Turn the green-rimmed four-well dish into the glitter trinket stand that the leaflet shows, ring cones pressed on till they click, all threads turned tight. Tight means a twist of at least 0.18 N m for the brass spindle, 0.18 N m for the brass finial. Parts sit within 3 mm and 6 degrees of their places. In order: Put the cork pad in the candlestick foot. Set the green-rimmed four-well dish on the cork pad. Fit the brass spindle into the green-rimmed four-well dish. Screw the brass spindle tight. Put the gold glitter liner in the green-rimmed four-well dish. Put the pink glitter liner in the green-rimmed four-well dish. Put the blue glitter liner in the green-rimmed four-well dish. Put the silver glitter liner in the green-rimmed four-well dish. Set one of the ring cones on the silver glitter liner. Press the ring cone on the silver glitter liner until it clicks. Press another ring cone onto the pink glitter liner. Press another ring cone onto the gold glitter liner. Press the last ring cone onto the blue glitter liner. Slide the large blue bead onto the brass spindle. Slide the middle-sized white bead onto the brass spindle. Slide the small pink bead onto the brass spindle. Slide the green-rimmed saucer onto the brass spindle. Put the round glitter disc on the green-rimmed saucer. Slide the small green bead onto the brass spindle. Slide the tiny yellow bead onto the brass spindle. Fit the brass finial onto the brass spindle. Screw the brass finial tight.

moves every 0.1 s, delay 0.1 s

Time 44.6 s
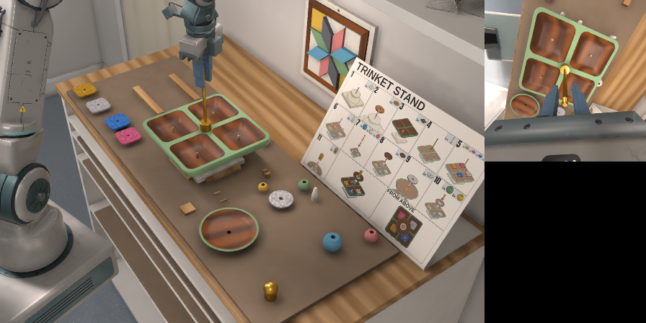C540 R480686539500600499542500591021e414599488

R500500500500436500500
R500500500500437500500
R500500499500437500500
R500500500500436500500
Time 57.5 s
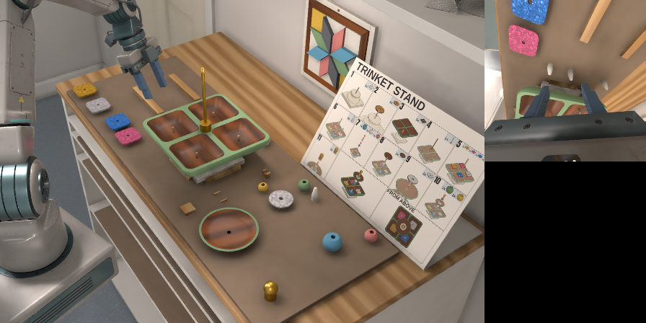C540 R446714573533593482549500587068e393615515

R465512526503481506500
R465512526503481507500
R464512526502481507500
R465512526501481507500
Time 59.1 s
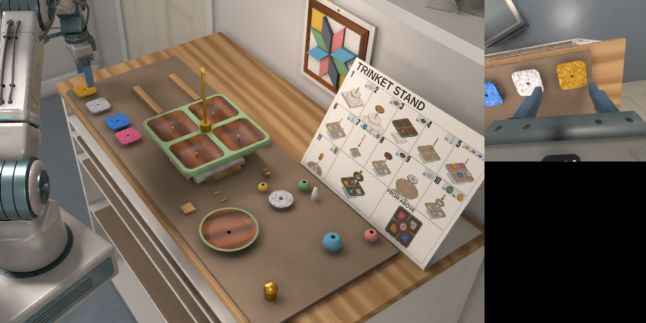C540 R390730614502600501449500586077e392636533

R493503504
R499501501500498501500
R500499500
hold
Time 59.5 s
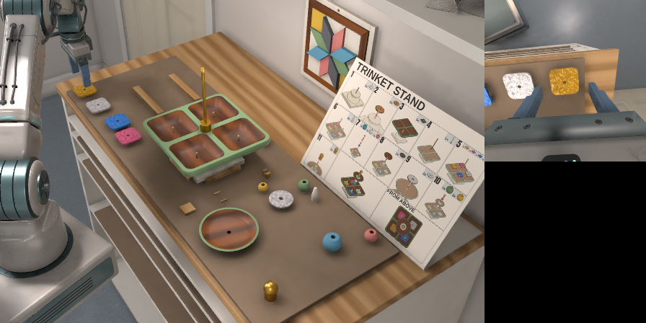C540 R388731615500600500445500584077e392638534

hold
R501508500
R502517501499500499500
R503522501
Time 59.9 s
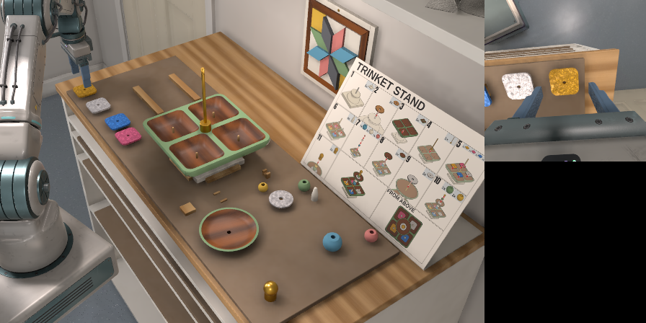C540 R388732615500600500445500584077e392638534

R501520501
R501515499
R500511499
R500505500
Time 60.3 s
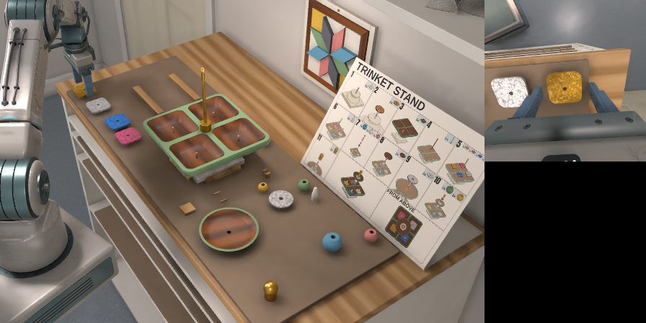C540 R389740615501600499445501584077e392643536

hold
hold
R500500500500500500460
R500500500500500500460
R500500500500500500460
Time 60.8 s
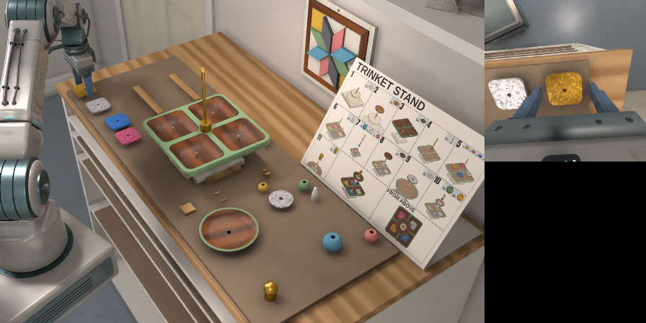C540 R389741615501600499445501584063e392643537

R500499500500500500490
R501495499500500500490
R502489498500500500490
R507482493
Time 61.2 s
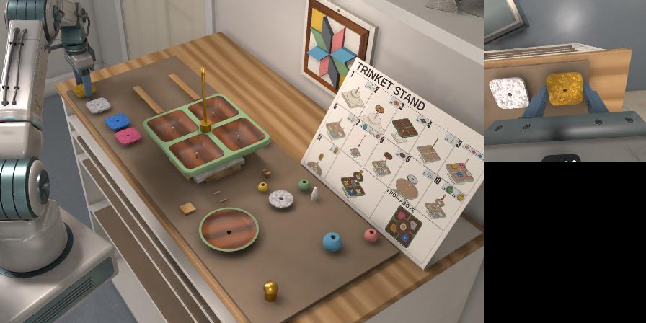C540 R389739615501600499445501584057e392642536

R515479485
R525479475
R533480467
R538480463
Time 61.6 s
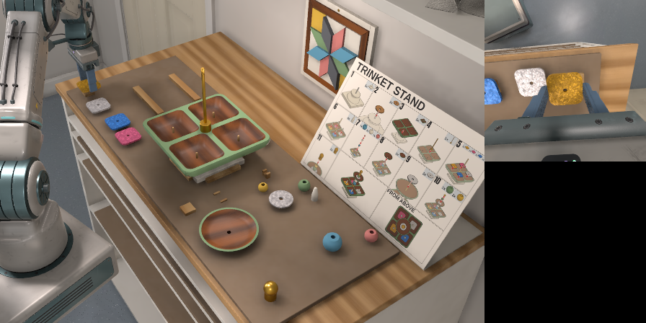C540 R396732608501600499445501584057e395634531

R540481461
R540482461
R539483460500500500500
R539483460
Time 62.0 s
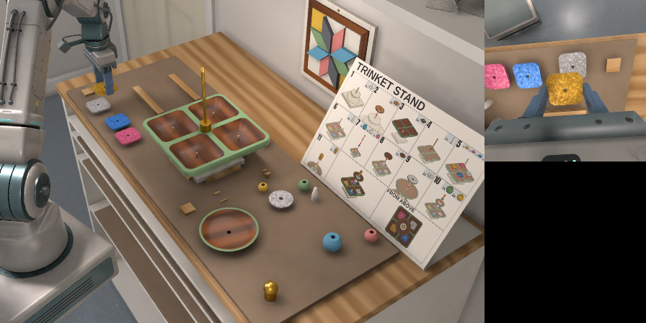C540 R411725592500600500445500584057e402620520

R540483460
R540483460
R540484461
R539484460
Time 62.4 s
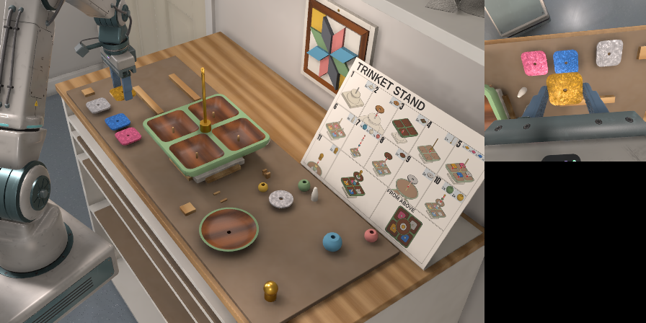C540 R426718576500600500445500584057e409610508

R540485460
R540487460
R541490460
R541494461
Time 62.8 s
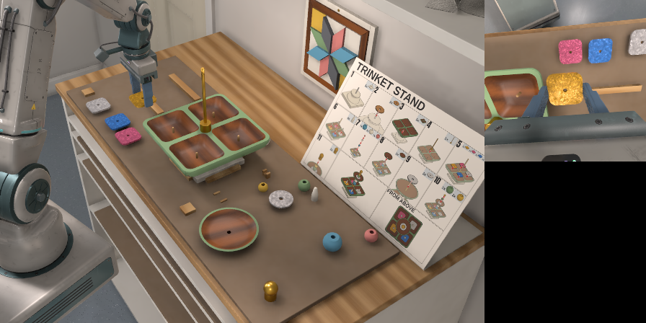C540 R444712558500600500445500584057e414602493

R540498461
R535505467
R527512475
R516517486
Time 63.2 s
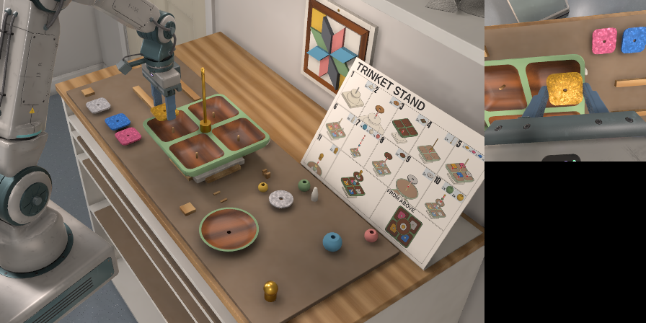C540 R456712545500600500445500584057e417600488

R507518494
R501514499
hold
R499502500
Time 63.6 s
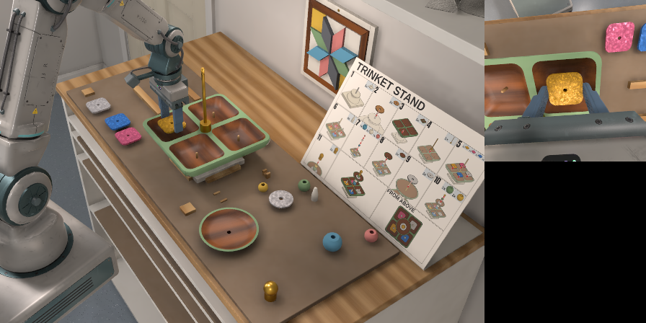C540 R459719543500600500445500584057e420602489

hold
R500500500
hold
R501502501500501500500
R502504501
R502507501500501500500
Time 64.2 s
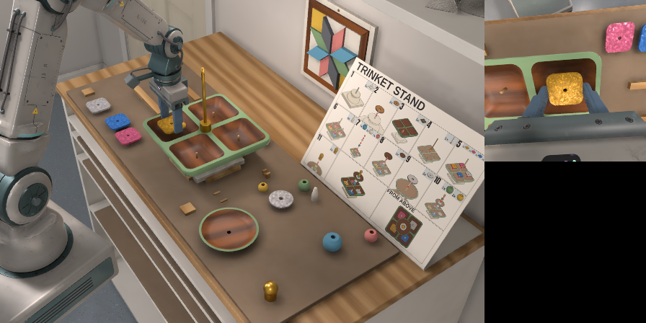C540 R459719543500600500446500584057e421602490

R501508501
R500510500
R500509500
R500506500
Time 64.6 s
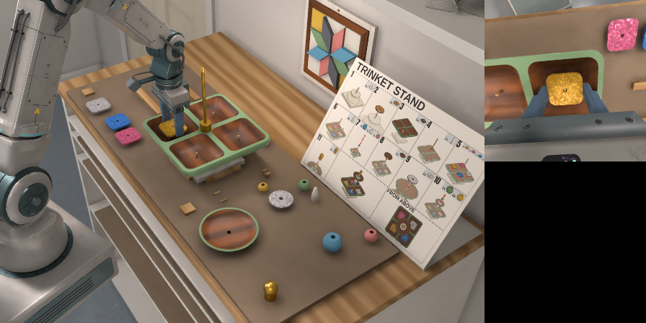C540 R460722543500600500446500584057e422603492

hold
hold
R500501500500500500510
R500501500500500500505
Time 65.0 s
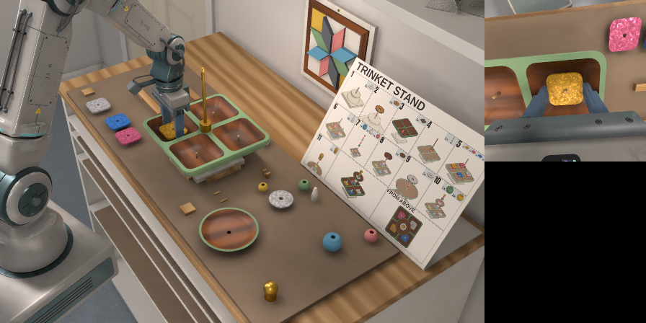C540 R460724543500600500446500584057e422604492

hold
hold
R500500500
R500492500
R500483500
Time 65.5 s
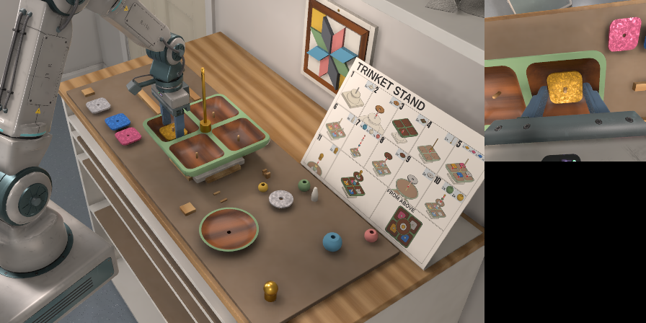C540 R460723543500600500446500584062e422603492

R500479500500498500500
R499480500500494500500
R497480503499487500500
R494477507500481500500
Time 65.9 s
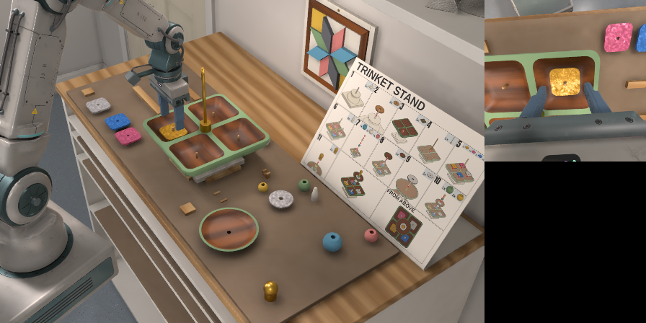C540 R460716543500600500442500582062e420601489

R488478512500476500500
R482482515500473500500
R477489518500472500500
R473497518500472500500
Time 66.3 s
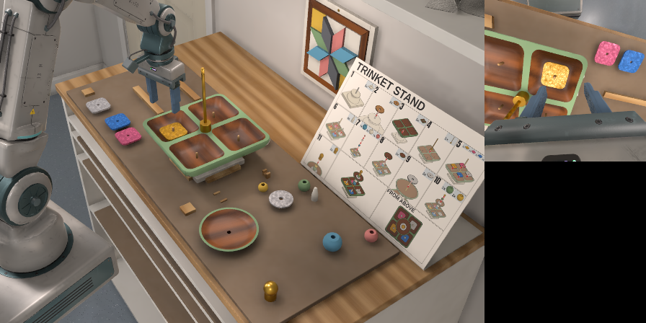C540 R453707549500600499416500554062e417599486

R472504517500472500500
R471509515500472500515
R472513513500473500500
R473516511500472500500
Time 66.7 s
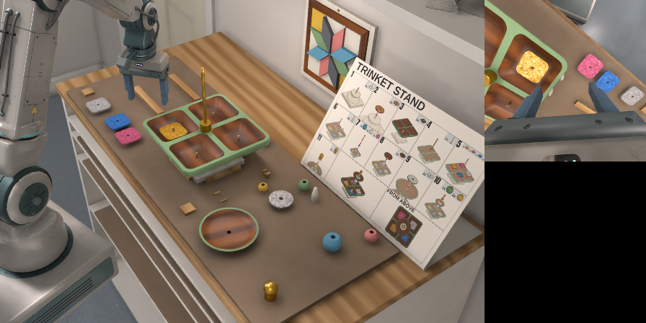C540 R442710556500600499402501518077e416600489

R474519509500472500500
R475522507500472501500
R478524505500473501500
R481526503500473500500
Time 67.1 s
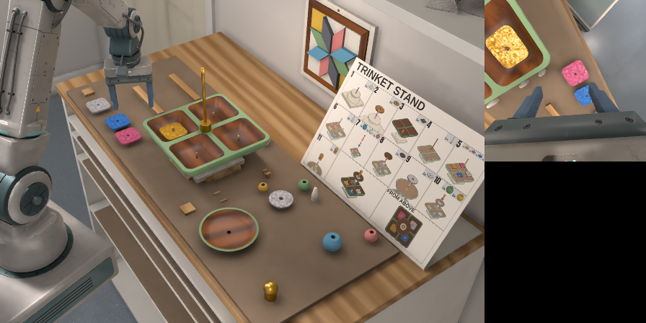C540 R433717559500600499401500484077e417602492

R485526501500474500500
R489525500500477500500
R494521499501483500500
R497516499501489500500
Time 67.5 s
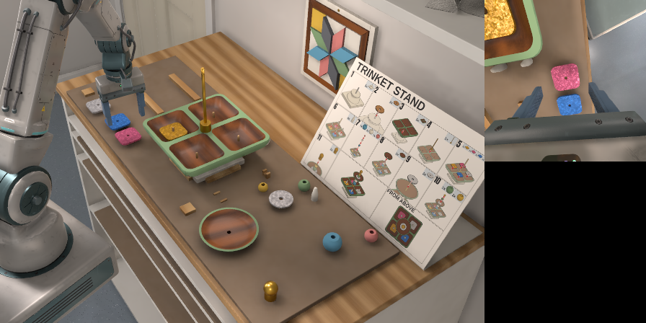C540 R427728559500600499413500451077e420606498

R499508499
hold
R500500500500500500500
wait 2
R501508500
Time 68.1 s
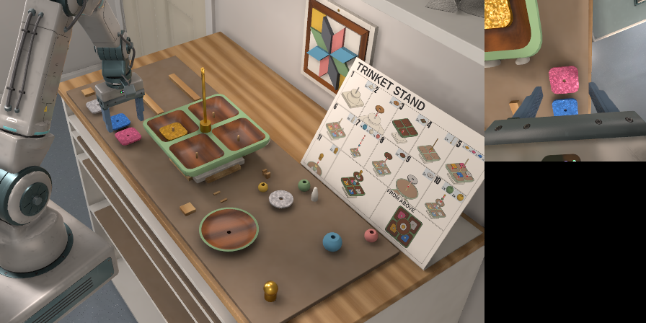C540 R427731559500600500416500446077e421608500

R502516500499500500500
R502521500
R501520500
R500515500
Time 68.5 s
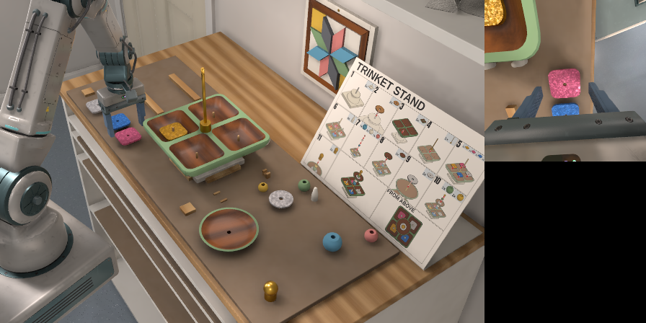C540 R427736559500600499416499446077e422610503

R500511500
hold
hold
hold
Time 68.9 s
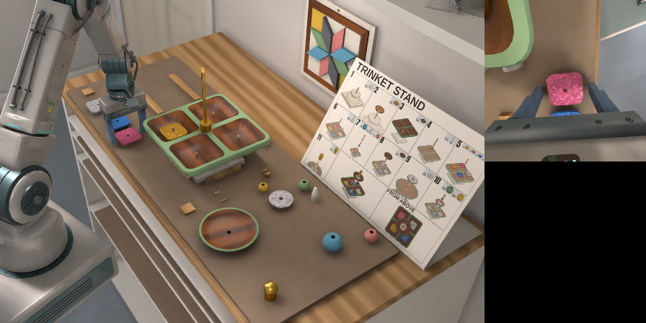C540 R428741559500600499416499446077e423613506

R500500499500500500460
R500500500500500500460
R500500500500500500460
R500500500500500500490
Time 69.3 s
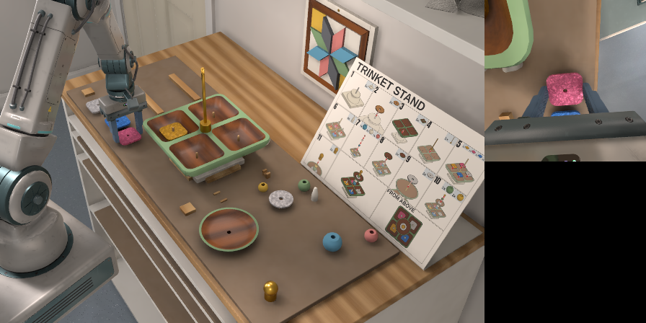C540 R428741559500600499416500446057e423613506

R500495500500500500490
R501486500500500500490
R508475505
R518468512
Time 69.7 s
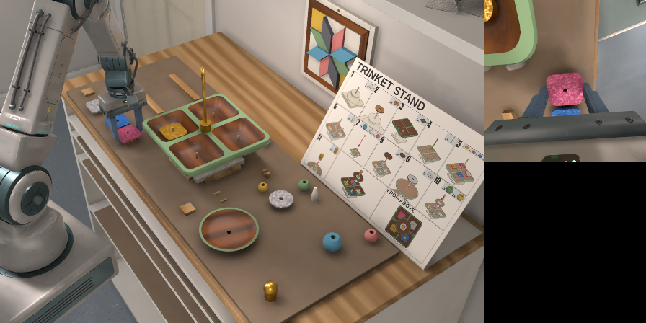C540 R428737559500600499416500446057e423611505

R530467519
R539470523
R545472524
R548474524
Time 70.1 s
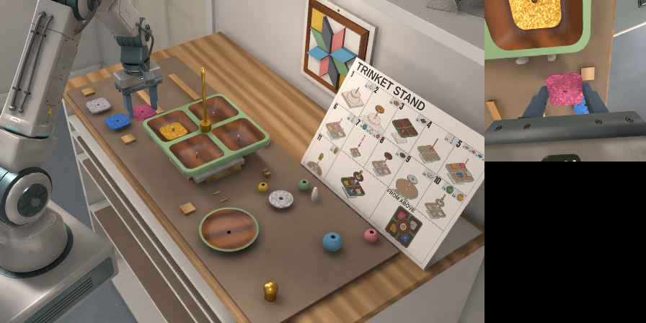C540 R440725567500600499416499445057e426610501

R550476520501501500500
R551477515
R553479505
R553482494
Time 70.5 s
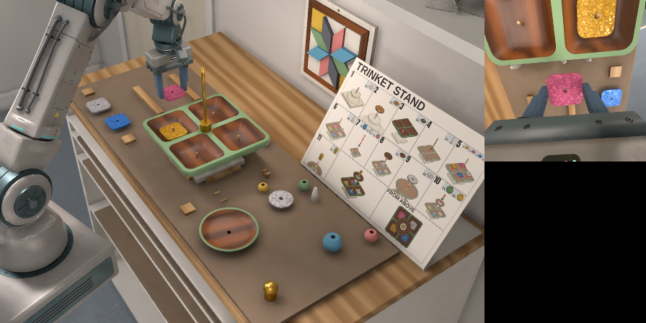C540 R463714574500600499416499446057e435615501

R551489481
R546496470
R536505468
R524513473
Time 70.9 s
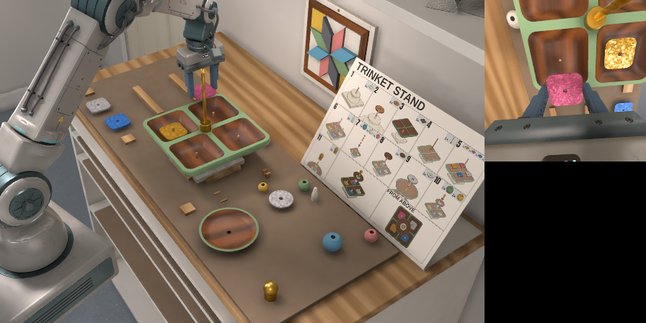C540 R481712563500600500416500446057e442615495

R513518483
R505520492
R501515498
hold
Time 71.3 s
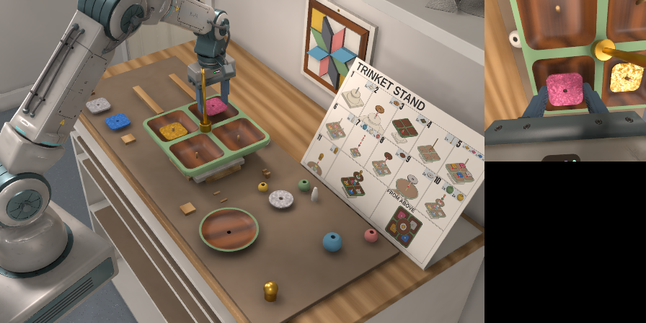C540 R484718559500600499416499446057e444616494

hold
R500500500
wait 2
R500501499
R501503499499500500500
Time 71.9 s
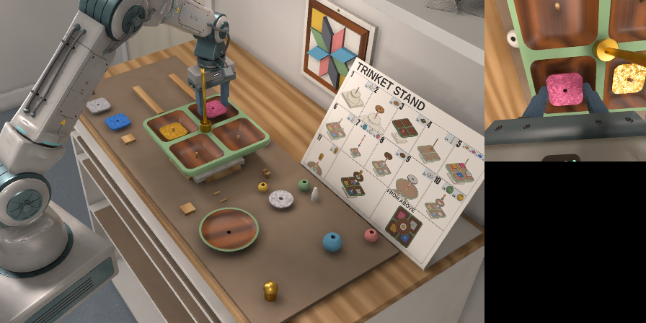C540 R484719559500600499416500446057e445617494

R501506499
R501508500
R500509500
R500509499
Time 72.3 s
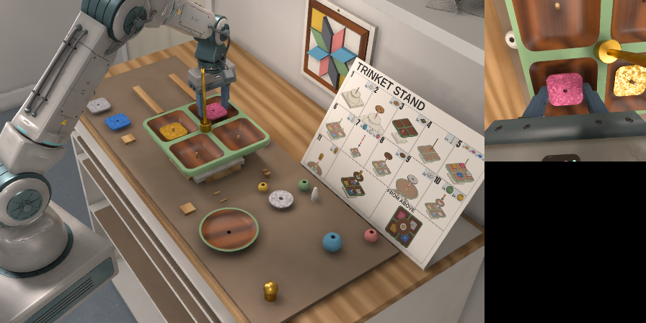C540 R485722559500600498416499446057e445618495

R500506500
R500503500
hold
hold
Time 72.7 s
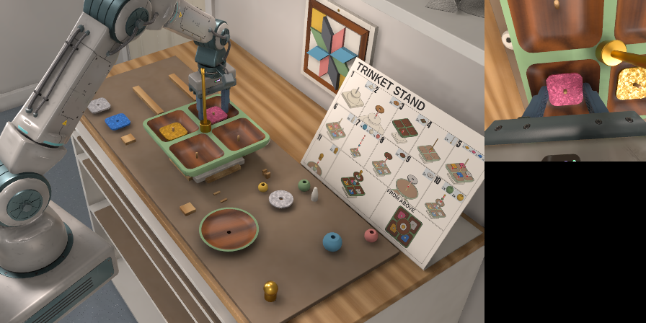C540 R485724559500600499416499446057e446619496

R500500500500501500510
R500500500500501500505
hold
R500502500500500500500
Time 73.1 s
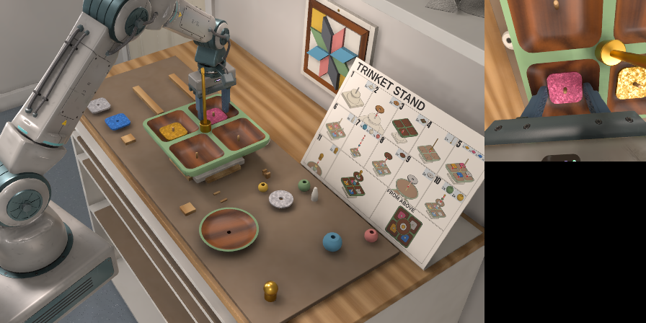C540 R485724559500600499415499447060e446618496

R500496500
R500486500
R498473503
R493464508
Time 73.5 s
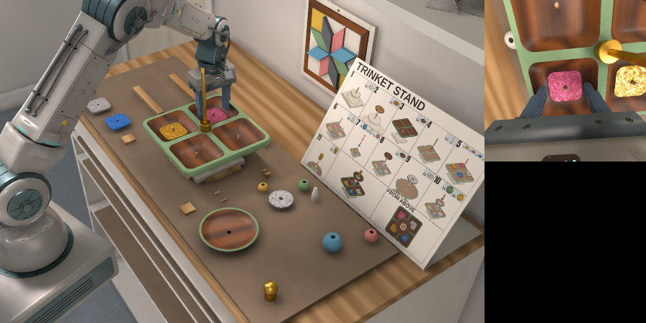C540 R484719559500600499415499447062e444616494

R483464517
R471471528
R459483532
R450497531
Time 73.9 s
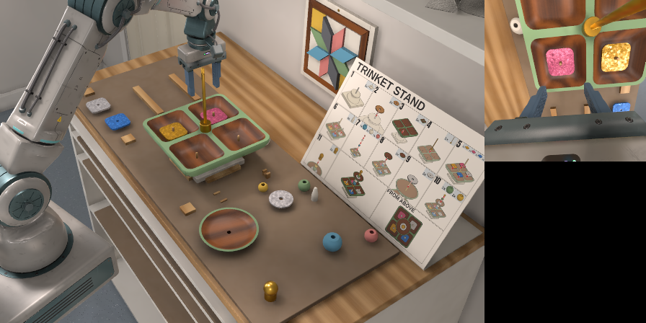C540 R477707567500600499415499447062e440614495

R445510522500499500515
R444518513
R444523506
R444525500
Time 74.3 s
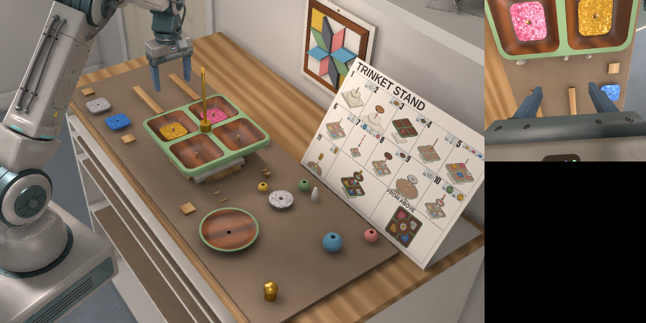C540 R455712575500600499416500446077e432613501

R443526498
R444524497
R445523498
R449523499
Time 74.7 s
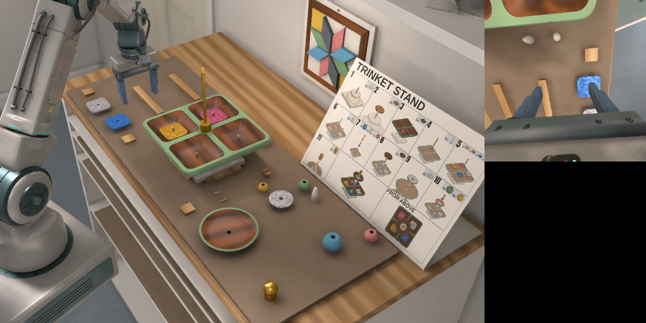C540 R433722575501600499416500446077e424612504

R459522501
R474519501
R488514501
hold
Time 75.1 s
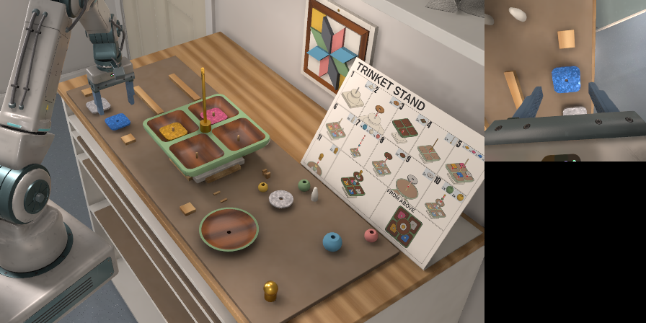C540 R419730576501600499416500446077e418613509

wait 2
R500500500
hold
R500504500
R501512500
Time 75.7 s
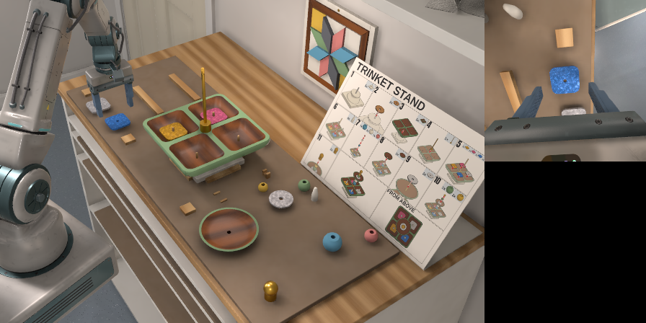C540 R418731576500600499416500446077e418614510

R501519500500499500500
R500521500
R500517500
R500513500
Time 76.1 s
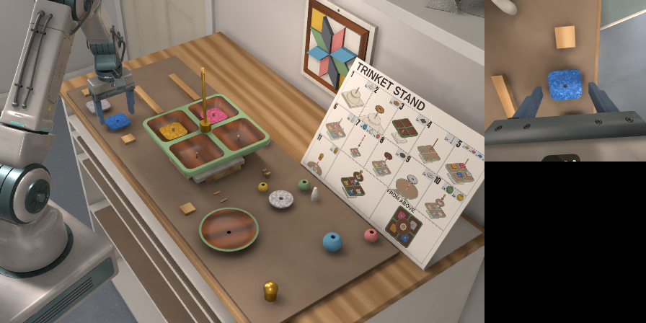C540 R418738576500600499416500445077e419617513

R501508500
hold
hold
hold
